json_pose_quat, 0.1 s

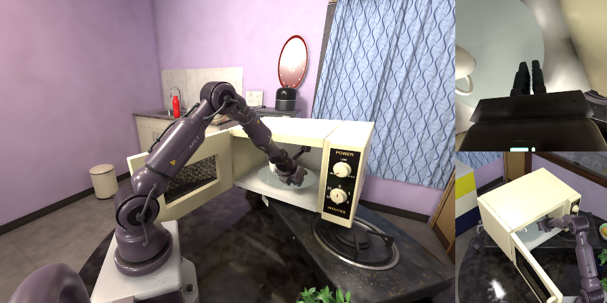R 539 164 205, 67 21 -71, 35 -93 5, 8. Camera 96 -390 567, 26 90 -35, 96 -27 0
{"arm": {"position": [0.539, 0.164, 0.205], "rotation": [0.045, -0.909, -0.176, -0.376], "gripper": 0.008}}

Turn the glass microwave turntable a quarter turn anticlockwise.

{"arm": {"position": [0.521, 0.157, 0.219], "rotation": [0.046, -0.908, -0.176, -0.377], "gripper": 0.048}}
